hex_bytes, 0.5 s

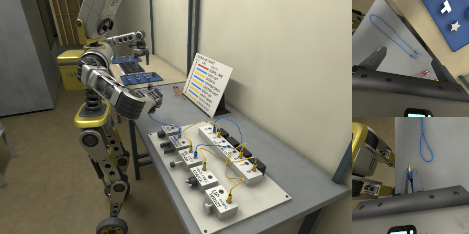R -168 542 1052, -34 67 65, 88 0 47, 12. L -244 424 1542, 0 100 0, 52 0 85, 110. Base. Camera 1491, 0 49 87, 100 0 0

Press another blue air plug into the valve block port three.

88D84A6D97A7791746FFF800800800800800800000800800800
